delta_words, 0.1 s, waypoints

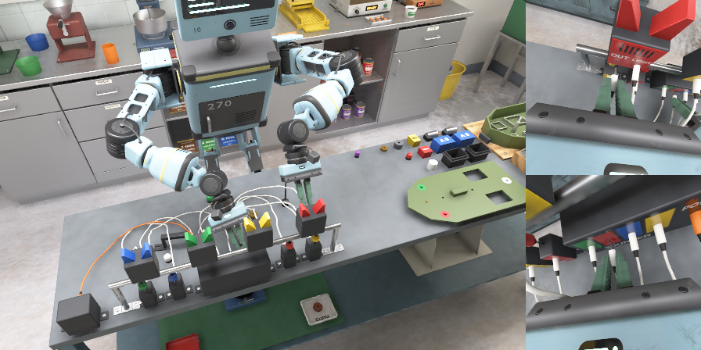R -87 897 633, 35 77 -53, -93 23 -28, 9. L 106 784 700, 18 78 -60, -96 0 -29, 9. Base. Camera 952, -2 69 72, 100 3 0

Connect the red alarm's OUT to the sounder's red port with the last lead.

R right 2 near 9 cw 1 close 9 L up 1 away 1 ccw 1 close 9 B501500500
